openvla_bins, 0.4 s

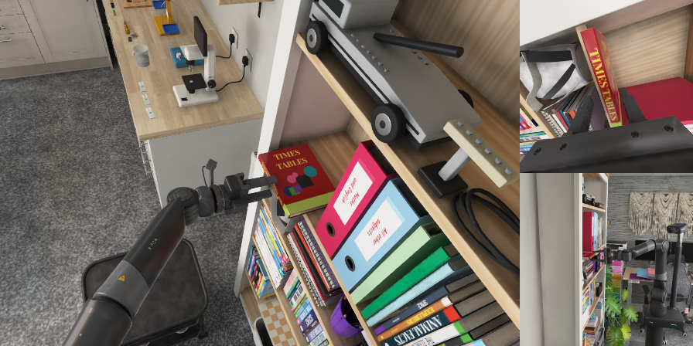R 24 37 873, 91 -18 38, 20 -62 -76, 50. Camera 2067, 12 -61 -79

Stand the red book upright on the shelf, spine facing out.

150 122 136 132 135 123 23
